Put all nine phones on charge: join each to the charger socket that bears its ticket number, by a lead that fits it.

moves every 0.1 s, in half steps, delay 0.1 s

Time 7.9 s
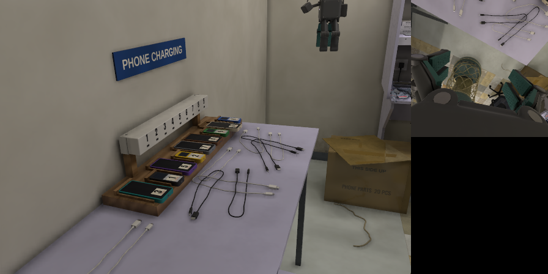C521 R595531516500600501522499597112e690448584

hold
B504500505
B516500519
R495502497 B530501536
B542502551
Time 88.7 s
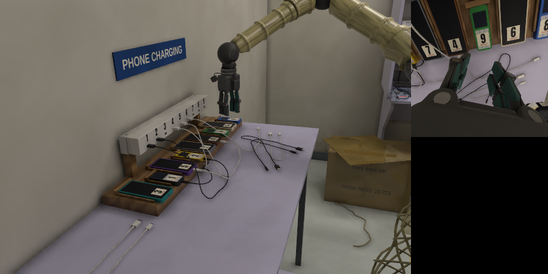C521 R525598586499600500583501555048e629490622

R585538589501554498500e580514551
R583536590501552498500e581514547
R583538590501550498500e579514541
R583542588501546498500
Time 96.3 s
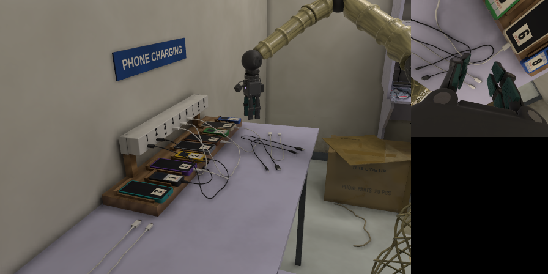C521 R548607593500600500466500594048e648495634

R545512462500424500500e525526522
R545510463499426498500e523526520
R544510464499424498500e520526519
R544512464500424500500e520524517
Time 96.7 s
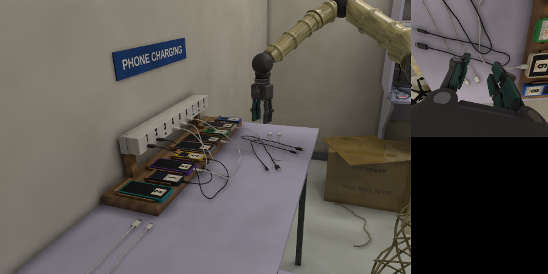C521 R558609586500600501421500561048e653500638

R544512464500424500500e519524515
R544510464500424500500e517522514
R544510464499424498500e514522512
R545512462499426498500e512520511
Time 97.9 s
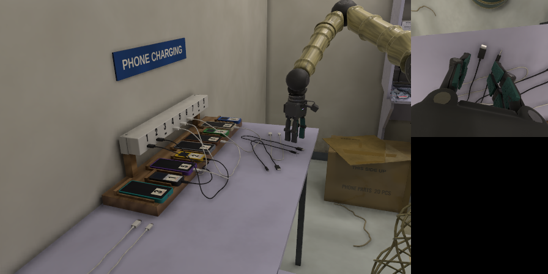C521 R586623562500600501431500428048e656509642

R503504497
hold
hold
R498512501500500500476
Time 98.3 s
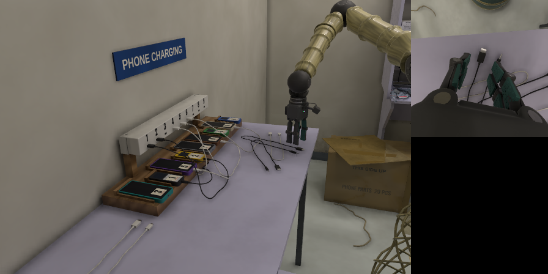C521 R587624562500600501431500428048e656510642

R497524503
R497530503e492522507
R499532502498500501500
R500526500
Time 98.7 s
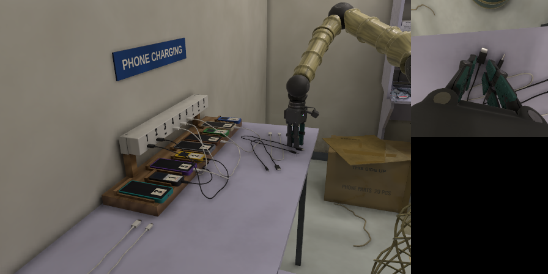C521 R586630563500600500431500428024e653514643

R500516500
hold
hold
R500502500500498500476
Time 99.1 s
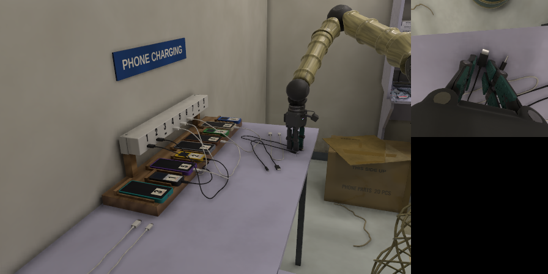C521 R586632563500600500431500428024e653514643

hold
R499500498500500500500
R499500498
hold
hold
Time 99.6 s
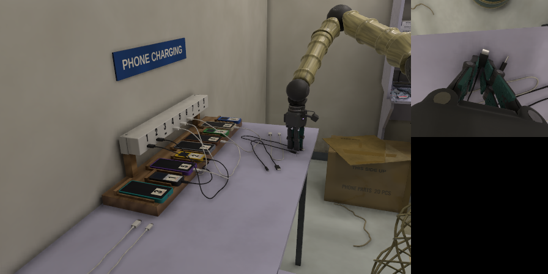C521 R586632563500600500431500427015e652514643

R499476498e513492502
R496448499500504500500e523478499
R481422506500526500500e525462494
R462410511499552498500e519454488
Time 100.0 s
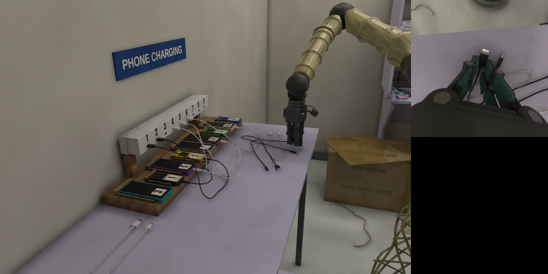C521 R585622563499600500426499433015e656510643

R441420520499568498500e501456481
R426442526501576498500e481460479
R419460528502578499500e468464476
R421472528502578499500e463466473
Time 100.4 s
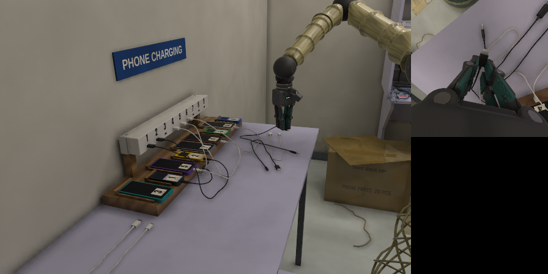C521 R570609569501600500402501481015e654501638

R424476527501578502500e462464470
R426478526501578502500e462464470
R428478524501578502500e461464468
R430478523500580500500e461466466
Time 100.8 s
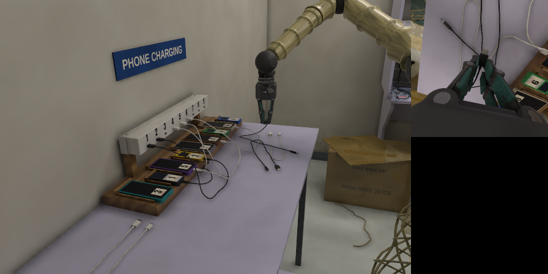C521 R556604574500600500405500533015e647495633

R432478524502580499500e462466463
R430478525502578501500e459468462
R428478526501578502500e458468458
R428476526501578502500e456468457
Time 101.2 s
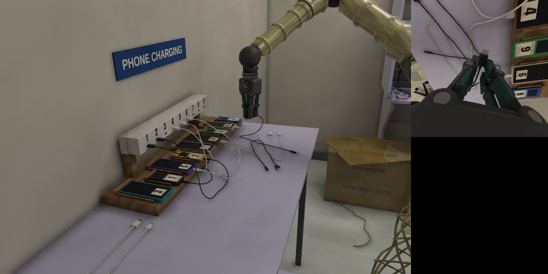C521 R538599580500600500446500584015e636486623

R426478526502578499500e451474454
R421480528502578499500e446478451
R411486531501578502500e439488449
R404490535501576502500e435496449
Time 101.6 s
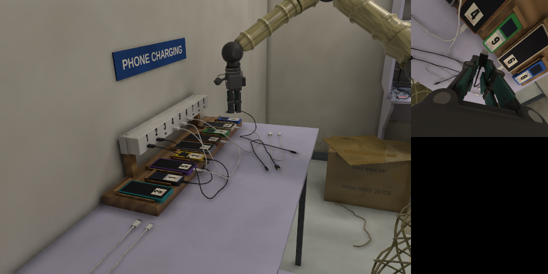C521 R521595587501600500503500600015e624482613

R405498537501564502500e429510452
R410506535502548501500e434520461
R435510528502528501500e451522475
R461508518e471518488
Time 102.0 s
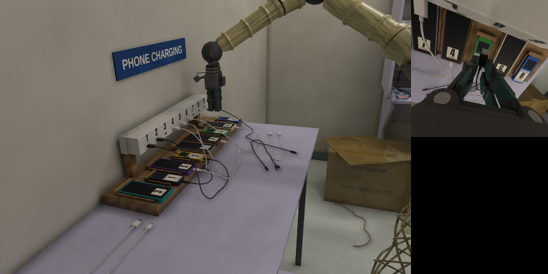C521 R502596594501600500539500592015e610485605

R486502508e491510497
R498498501e498502501
Re500498500
hold
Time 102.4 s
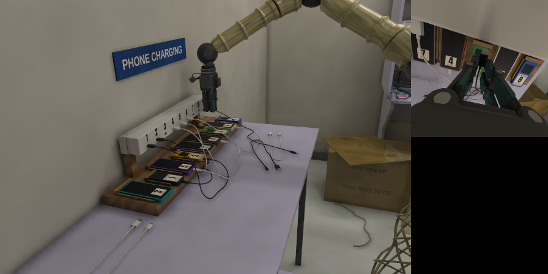C521 R500596595500600500539500592015e608486604

hold
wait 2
R502498499
hold
hold
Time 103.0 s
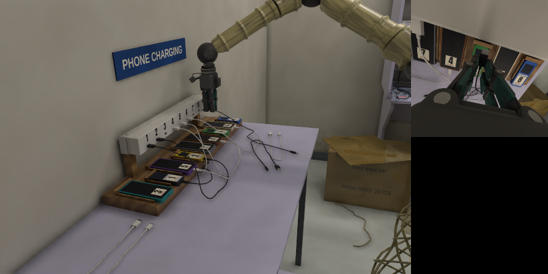C521 R500596595500600500539500592015e608486604

hold
R492504502
R485508505
R485508505
R488504503
